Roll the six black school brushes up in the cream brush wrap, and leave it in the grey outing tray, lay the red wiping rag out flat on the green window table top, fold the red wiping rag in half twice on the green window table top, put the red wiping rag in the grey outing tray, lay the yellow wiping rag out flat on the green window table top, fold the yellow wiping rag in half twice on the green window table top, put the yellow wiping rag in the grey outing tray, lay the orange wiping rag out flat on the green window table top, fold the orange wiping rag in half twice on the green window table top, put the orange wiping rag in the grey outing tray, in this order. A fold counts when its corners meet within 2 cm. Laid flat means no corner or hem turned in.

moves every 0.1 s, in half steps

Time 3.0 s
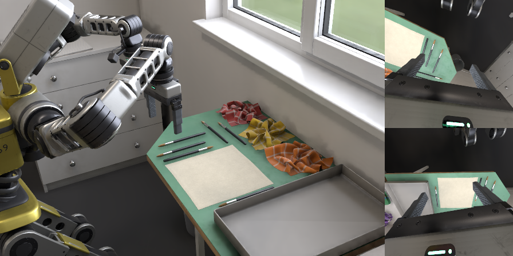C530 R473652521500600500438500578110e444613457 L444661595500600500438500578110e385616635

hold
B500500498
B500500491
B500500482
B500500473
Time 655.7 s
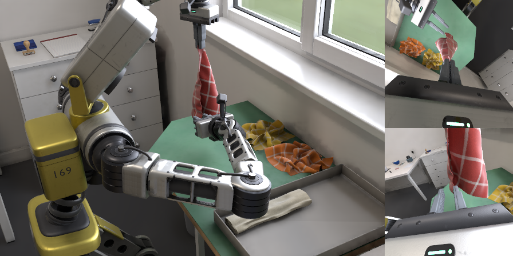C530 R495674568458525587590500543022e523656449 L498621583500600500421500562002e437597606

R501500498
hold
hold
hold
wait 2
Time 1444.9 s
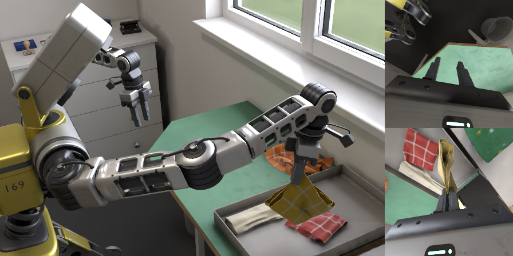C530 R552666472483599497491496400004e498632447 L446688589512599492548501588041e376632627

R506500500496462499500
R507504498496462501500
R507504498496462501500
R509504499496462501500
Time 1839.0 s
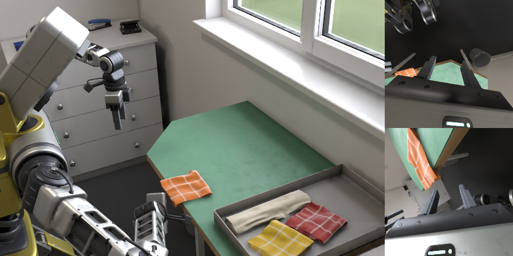C530 R467721513506561579503579439049e468665401 L429684582500600500506500600060e366620617

R517510499520508503500
R515510499520508503500
R513508500520508503500e468538483
R511508499520508503500e462546483
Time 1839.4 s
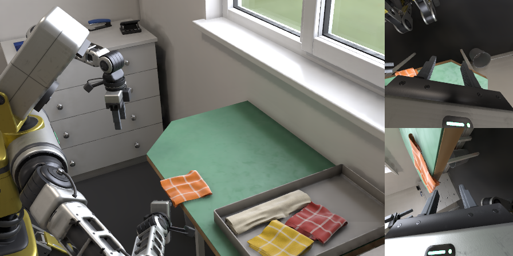C530 R470723513510549587498587451049e463671397 L429684582500600500506500600060e366620617

R510506501520508503500e456550485
R510506501518508502500e458548488
R507504498512506502500
R503502499
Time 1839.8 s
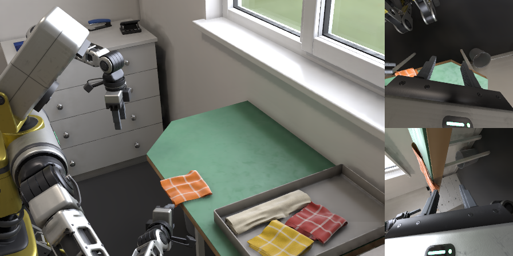C530 R472725513513538592494593463049e455679395 L429684582500600500506500600060e366620617

hold
hold
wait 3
R502500501
hold
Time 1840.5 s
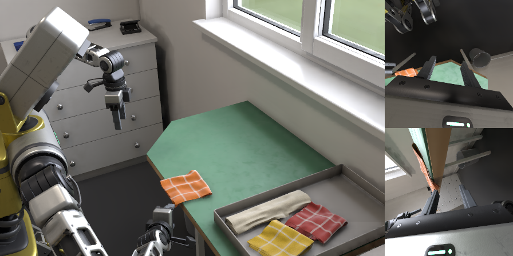C530 R472725513513538592494593463049e455680395 L429684582500600500506500600060e366620617

hold
hold
R500492500
R500484500
R499480502
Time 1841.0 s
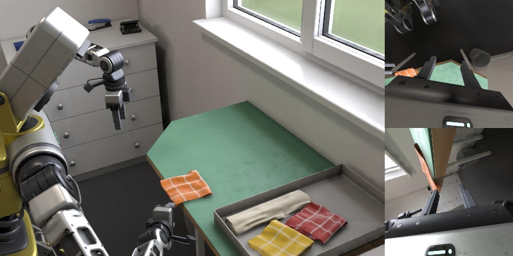C530 R472723513513537592494593463049e456679395 L429684582500600500506500600060e366620617

R500482506
R502486511
R503488516e503510510
R501494515
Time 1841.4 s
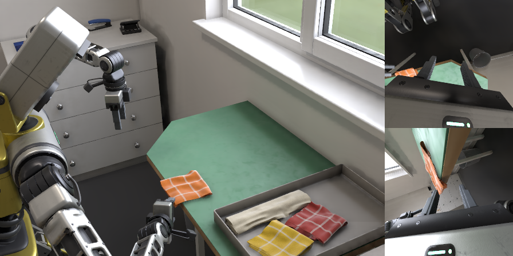C530 R473720515514538592494593463049e457679396 L429684582500600500506500600060e366620617

R502498511
R504500512
R504500514
R504500514e501518511
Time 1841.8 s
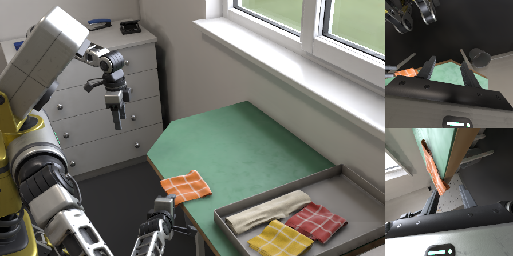C530 R473719518513538592494593463049e458681398 L429684582500600500506500600060e366620617

R506500515
R505502516
R506500519
R504500518
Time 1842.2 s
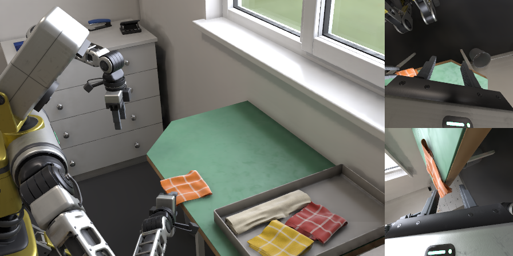C530 R474719521513538592494593463049e459684401 L429684582500600500506500600060e366620617

R505500516e500518513
R506500515
R504500514
R502500511
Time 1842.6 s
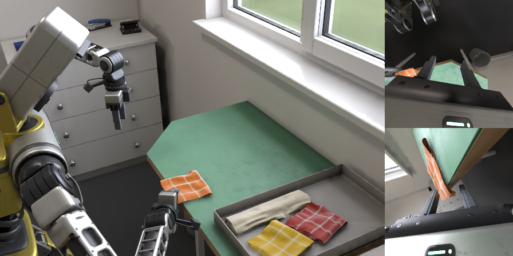C530 R475719525513538592494593463049e459688403 L429684582500600500506500600060e366620617

R503500510500500500496
R501496503
R501494498500500500495
R499492496
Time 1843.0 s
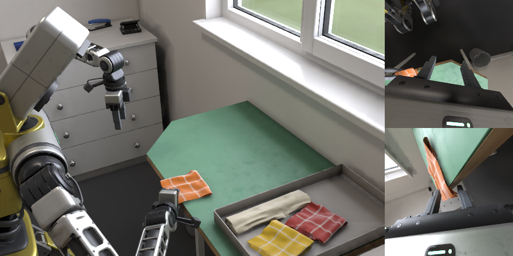C530 R476719525513538592494593463040e459688404 L429684582500600500506500600060e366620617

R499490496500500500493
R498490495
R500490494500500500493
R500492494
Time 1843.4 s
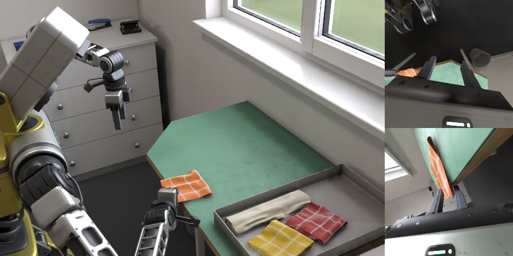C530 R475717524513538592494593463026e459686403 L429684582500600500506500600060e366620617

R499494496501500498494
R499498496
R499500496500500500500
hold
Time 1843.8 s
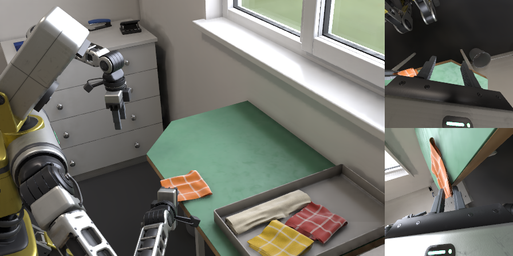C530 R475716523514537592495593463020e459686402 L429684582500600500506500600060e366620617

hold
hold
R500502500500500500493
R501504498500500500480
R499506497
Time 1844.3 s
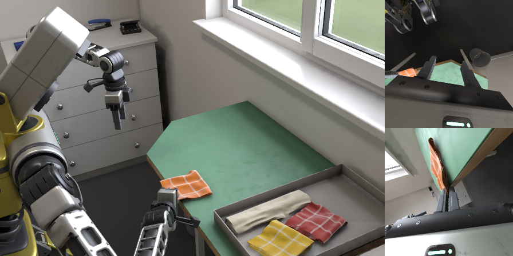C530 R475717523514537592495593463004e459686402 L429684582500600500506500600060e366620617

R499506496
hold
R501504498
hold
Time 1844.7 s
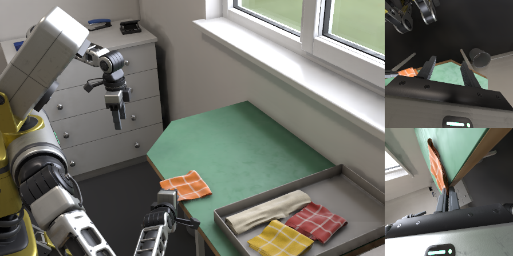C530 R475717523514537592495593463004e459685401 L429684582500600500506500600060e366620617

hold
hold
R499494502497500501500
R501486503495500502500
R502480505495500502500
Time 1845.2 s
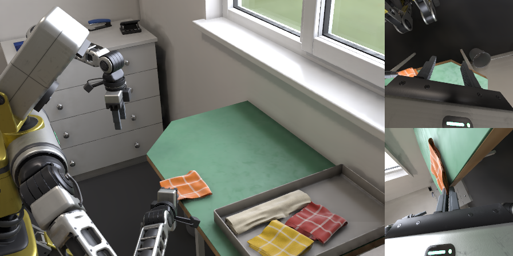C530 R475716523513539591494592462004e459685402 L429684582500600500506500600060e366620617

R502478505495500502500
R502476505493500502500
R502474505492500504500
R504474508492500504500
